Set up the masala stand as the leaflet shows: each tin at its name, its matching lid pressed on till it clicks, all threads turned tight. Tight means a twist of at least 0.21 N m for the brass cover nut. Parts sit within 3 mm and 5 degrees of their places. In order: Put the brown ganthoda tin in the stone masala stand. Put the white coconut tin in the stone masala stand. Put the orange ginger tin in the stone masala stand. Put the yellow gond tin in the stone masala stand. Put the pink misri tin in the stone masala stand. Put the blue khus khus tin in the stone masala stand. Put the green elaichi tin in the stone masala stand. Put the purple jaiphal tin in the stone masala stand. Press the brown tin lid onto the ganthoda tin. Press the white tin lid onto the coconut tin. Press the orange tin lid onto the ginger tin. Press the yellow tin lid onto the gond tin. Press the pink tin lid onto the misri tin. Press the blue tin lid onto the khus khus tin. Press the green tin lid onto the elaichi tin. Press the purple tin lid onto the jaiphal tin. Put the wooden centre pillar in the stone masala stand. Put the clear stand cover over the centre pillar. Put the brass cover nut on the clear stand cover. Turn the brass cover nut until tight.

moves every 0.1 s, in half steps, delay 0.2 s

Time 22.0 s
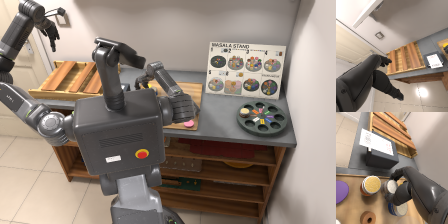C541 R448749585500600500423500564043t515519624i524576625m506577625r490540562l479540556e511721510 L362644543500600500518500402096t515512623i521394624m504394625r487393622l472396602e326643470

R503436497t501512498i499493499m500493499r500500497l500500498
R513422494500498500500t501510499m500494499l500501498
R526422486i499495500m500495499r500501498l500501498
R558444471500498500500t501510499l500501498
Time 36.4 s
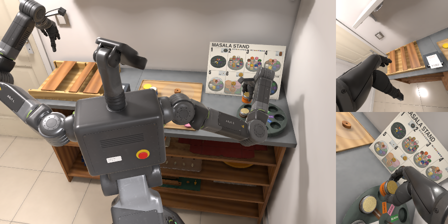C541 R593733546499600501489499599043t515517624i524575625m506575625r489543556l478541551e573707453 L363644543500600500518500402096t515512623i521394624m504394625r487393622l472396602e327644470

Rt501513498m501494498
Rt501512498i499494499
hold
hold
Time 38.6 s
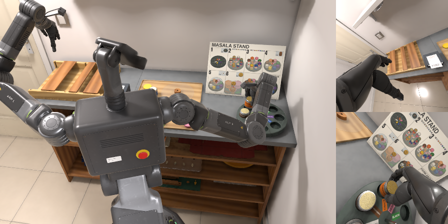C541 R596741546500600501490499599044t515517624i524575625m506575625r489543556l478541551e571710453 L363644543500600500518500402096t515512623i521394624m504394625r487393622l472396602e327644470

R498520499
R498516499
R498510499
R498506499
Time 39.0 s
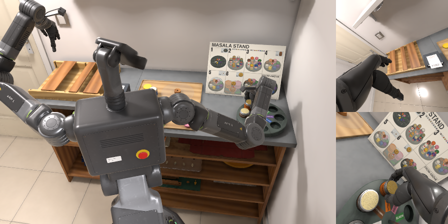C541 R596745546500600501490499599044t515517624i524575625m506575625r489543556l478541551e570711453 L363644543500600500518500402096t515512623i521394624m504394625r487393622l472396602e327644470

hold
hold
hold
R498498499t502510499i500495499m500495499
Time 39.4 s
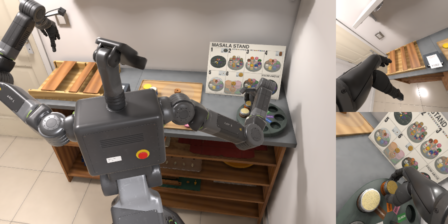C541 R596747546500600501490499599044t515517624i524575625m506575625r489543556l478541551e570712452 L363644543500600500518500402096t515512623i521394624m504394625r487393622l472396602e327644470

R498500499t501504500i500498500m500498500
Rt500499500i500501500m500501500
R498496499t499499500i499502500
R498490499t499498500i499502500m500502500
R498480499i500502500m500503500
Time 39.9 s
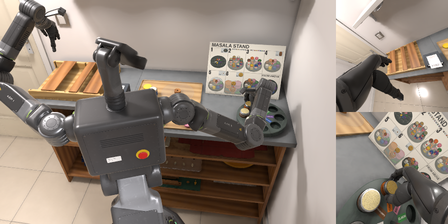C541 R596747546500600501490499599046t515515624i524576625m506576625r489543556l478541551e570712452 L363644543500600500518500402096t515512623i521394624m504394625r487393622l472396602e327644470

R491462501t500495500i500506500m500506500r500499501l500499501
R480448502m500506500r500500503l501498503
R451450507500496500500i500504500r500498506l501498505
R416464511500490500500t500499500r500499503e502496494
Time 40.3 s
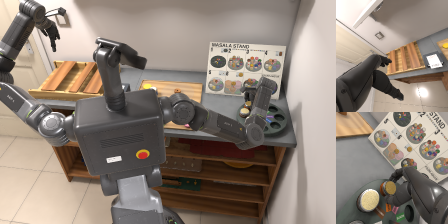C541 R596744546500600501490499599052t515513624i524580625m506580625r489543556l478541551e570711453 L363644543500600500518500402096t515512623i521394624m504394625r487393622l472396602e327644470

R375484519500486500500r501497504
R346494523500482500500r501498503l500500502
R331498524500482500500r500499503
R326496525500482500500l500500502
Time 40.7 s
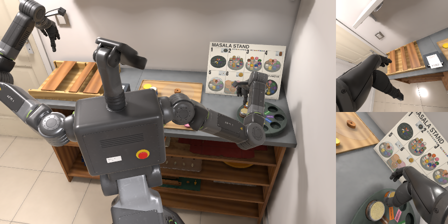C541 R582737548500600501485499599059t515509624i523583625m506584625r490541562l479539556e571710452 L363644543500600500518500402096t515512623i521394624m504394625r487393622l472396602e326643470

R326498525499482502500r500500502
R326498527499480502500r500501502l501500502
R328498526499480502500
R326496525500480500500
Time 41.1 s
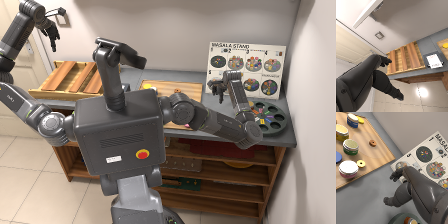C541 R545737553500600500472500596059t515510624i523583625m506584625r490539565l478539558e569711459 L362644543500600500518500402096t515512623i521394624m504394625r487393622l472396602e327643471

R325496524502480501500e451530593
R329498524502482501500e429546596
R338500523501482503500e416550592
R353502521499484502500e415540583
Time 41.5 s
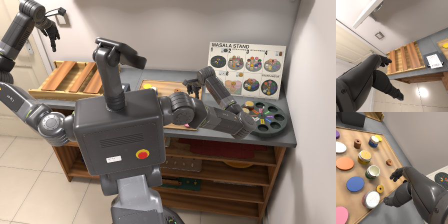C541 R517737557501600500461500592059t515510624i523583625m506584625r490540566l479539560e565713472 L362644543500600500518500402096t515512623i521394624m504394625r487393622l472396602e327643471

R382508517499486502500
R414512511500490500500
R452512505
R476506502502498501500
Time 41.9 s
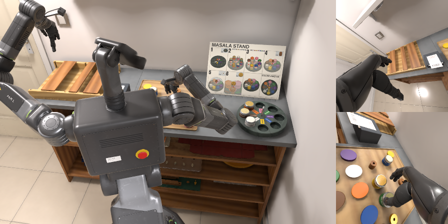C541 R489738561500600500451500587059t515510624i523583625m506584625r490540566l479539560e549721488 L362644543500600500518500402096t515512623i521394624m504394625r487393622l472396602e327643471

R492502499
hold
hold
hold
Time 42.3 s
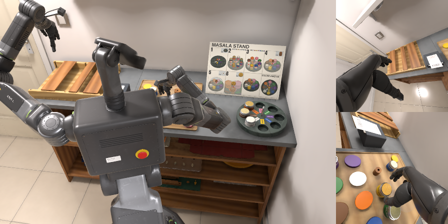C541 R482740562500600500449500586059t515510624i523583625m506584625r490540566l479539560e544723490 L362644543500600500518500402096t515512623i521394624m504394625r487393622l472396602e327644471

hold
hold
R503498499
R505498498
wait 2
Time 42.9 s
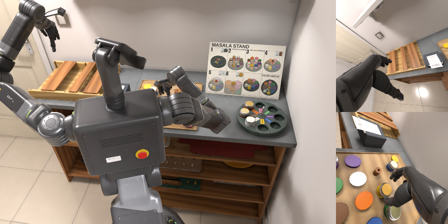C541 R482740562500600500449500586059t515510624i523583625m506584625r490540566l479539560e545723490 L362644543500600500518500402096t515512623i521394624m504394625r487393622l472396602e327644471

hold
R499504497
R499514497
R499532497
R501542498
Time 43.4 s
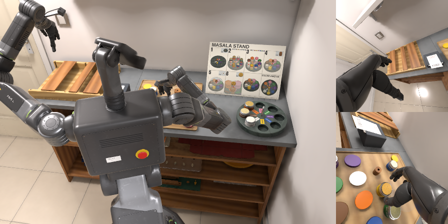C541 R482741562500600500449500586059t515510624i523583625m506584625r490540566l479539560e545723490 L362644543500600500518500402096t515512623i521394624m504394625r487393622l472396602e327644471

R501538498
R501526498
hold
hold
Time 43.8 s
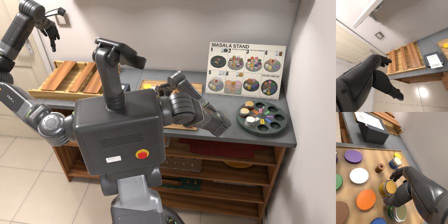C541 R482748562500600500449500586059t515510624i523583625m506584625r490540566l479539560e545725487 L362644543500600500518500402096t515512623i521394624m504394625r487393622l472396602e327644471

hold
Rt500503500i500497500m500497500
R501498498t500505500i500495500m500495500
Ri500495500m500495500
Rt500504500i500495500m500495500
Rt500504500i500495500m500495500
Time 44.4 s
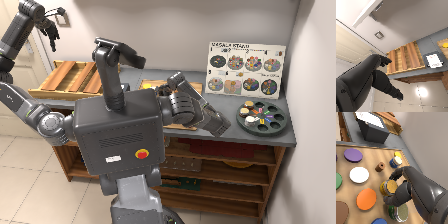C541 R482749562500600500449500586052t515513624i523580625m506580625r490540566l479539560e545726486 L362644543500600500518500402096t515512623i521394624m504394625r487393622l472396602e327644471

Rt500504500
Rt501506499
Rt502519496i499492498m500492497r500500497l500500498
Rt503530492i499486497m499486495
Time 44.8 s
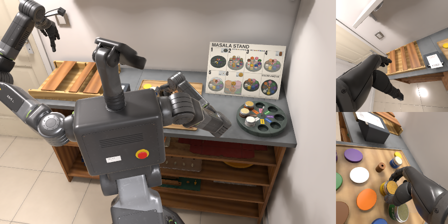C541 R482749562500600500449500586046t515515625i524576626m506576626r490540566l479539560e545726486 L362644543500600500518500402096t515512623i521394624m504394625r487393622l472396602e327644471

R501490498t502526494m499487496r500500497l501500497
R501480498t501522495i499488498m500489497r500500497
R500454500t501519496i499490498m500491497r500500497l501501497
R501432498t500516497i499492499m500492498r500500497
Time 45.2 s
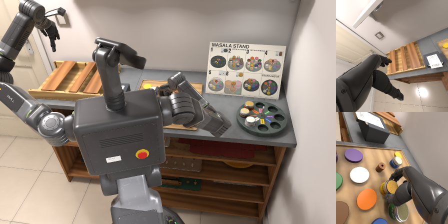C541 R482748562500600500449500586043t516518624i524575625m506575625r490540563l479539557e545726486 L362644543500600500518500402096t515512623i521394624m504394625r487393622l472396602e327644471

R513418492t500513498i499493499m500494499r500500497l500500498
R532422481500502500500t500512498l500500498
R569446466500506500500t500511498i499494499r500501497l500500498
R601470452500508500500m500495498l500501498
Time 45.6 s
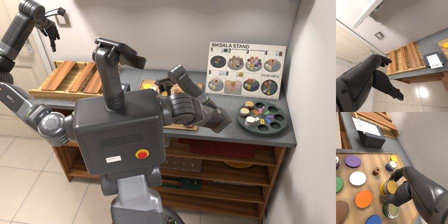C541 R485735561500600500450500586044t515517624i524576625m506576625r490540559l479540553e547721490 L362644543500600500518500402096t515512623i521394624m504394625r487393622l472396602e327644471

R629490439500510500500e594464399
R639496434500510500500t500513498i499493499m500494498r499501499l500501499e590460379
R642498432498512499500t500515498m500493499l500501499e569468372
R641498434498512499500i499492499r500501499e544482371
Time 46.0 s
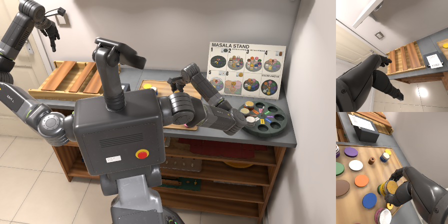C541 R503731552500600501454499589044t515517624i523576625m506576625r490541557l479541552e559716480 L362644543500600500518500402096t515512623i521394624m504394625r487393622l472396602e327644470

R646498432498512499500t501517497i499490498m500491498r500501499e514506372
R651500431498512499500i499490499
R656500427498512499500
R659500426498514499500t501515498i499491499m500492498r500501500
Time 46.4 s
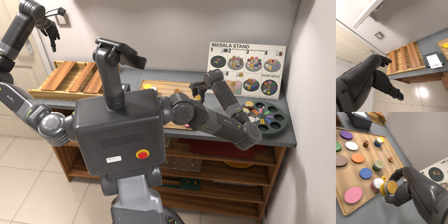C541 R530731540499600501461499592043t514517624i523575625m506575625r490542556l478542551e569713455 L362644543500600500518500402096t515512623i521394624m504394625r487393622l472396602e327643470

R659500426498514499500
R659500426499514497500t501514498i500492498m500493498
R659502426499512497500t501513498i500493499m500494499
R656502427498512499500t501512498i499494499
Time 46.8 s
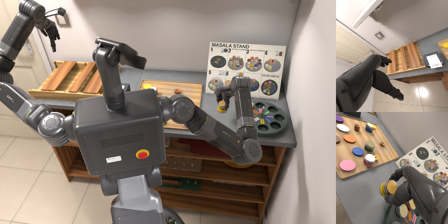C541 R564731524500600501470499595043t514516624i524575625m506575625r490543556l478542551e564717434 L363644542500600500518500402096t515512623i521394624m504394625r487393622l472396602e326643470

R649504430498512499500
R637506435498512499500i499494499
R614510444498510499500t501511499
R586516458498508499500
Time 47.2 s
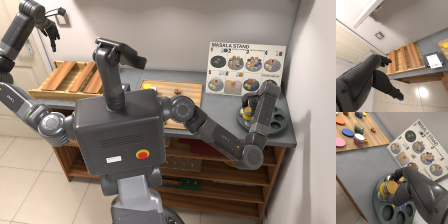C541 R592731511500600501477499597044t514516624i524575625m506575625r490543556l478542551e565714429 L363644542500600500518500402096t515512623i521394624m504394625r487393622l472396602e327643470

R556516473498506499500
R530512487
R510506495
R503502499
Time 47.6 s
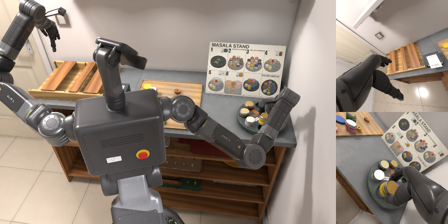C541 R605733505499600500481500598044t515516624i524575625m506575625r490543556l478542551e566713428 L363644542500600500518500402096t515512623i521394624m504394625r487393622l472396602e326643470

hold
hold
hold
hold
hold
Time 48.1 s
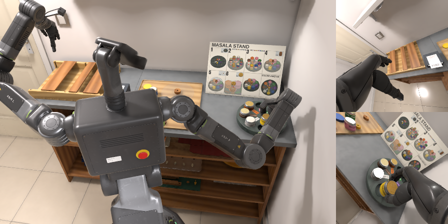C541 R606734505500600500481500598044t515516624i524575625m506575625r490543556l478542551e566713429 L363644542500600500518500402096t515512623i521394624m504394625r487393622l472396602e326643470

R495498502
R494498504
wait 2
R497496501
hold
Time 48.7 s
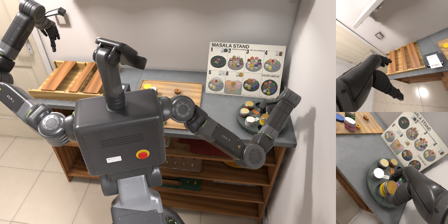C541 R606734505500600500482500598044t515516624i524575625m506575625r490543556l478542551e566713429 L363644542500600500518500402096t515512623i521394624m504394625r487393622l472396602e326643470

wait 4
R497504501501500498500
R495510502
R495524502
R495532502
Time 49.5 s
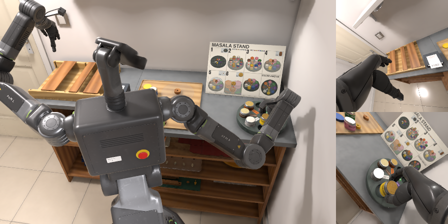C541 R606735506500600500482500598044t515516624i524575625m506575625r490543556l478542551e566713429 L363644542500600500518500402096t515512623i521394624m504394625r487393622l472396602e326643470

R497534501
R499528502
R497524501
R497522501
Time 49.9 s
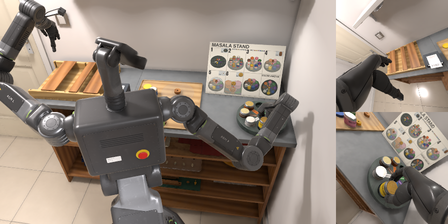C541 R605741506500600500481500598044t515516624i524575625m506575625r490543556l478542551e564715428 L363644542500600500518500402096t515512623i521394624m504394625r487393622l472396602e326643470

R497520501
R497516501
R497510501
R498506499
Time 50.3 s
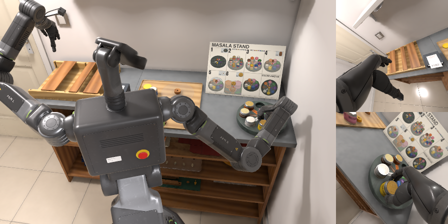C541 R605746506500600500481500598044t515516624i524575625m506575625r490543556l478542551e562717428 L363644542500600500518500402096t515512623i521394624m504394625r487393622l472396602e326643470

hold
hold
hold
R497498501t501509499i499496499m500496499
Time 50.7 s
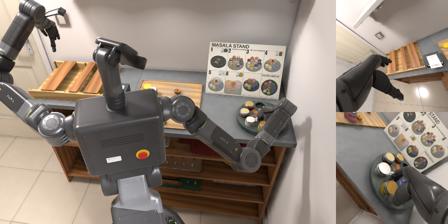C541 R605747506501600500481500598044t515516624i524575625m506575625r490543556l478542551e562717428 L363644542500600500518500402096t515512623i521394624m504394625r487393622l472396602e326643470

R497500501t500503500i500499500m500499500
Rt500499500i500501500m500501500
Rt500499500i500501500m500501500
R497490501t500498500i500502500m500502500
R497480501t500498500i500502500m500502500
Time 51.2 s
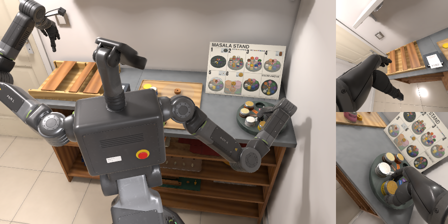C541 R605747506501600500482500598047t515515625i524576625m506576626r490543556l478542551e562718428 L363644542500600500518500402096t515512623i521394624m504394625r487393622l472396602e327643470

R494462504t500495500i500506500m500506500r500499501l500499501
R485450507i500506500m500507500r500500503l501497503
R458450517501498498500m500505500r500499504l500498505
R428464532500496500500t500499500r500497505
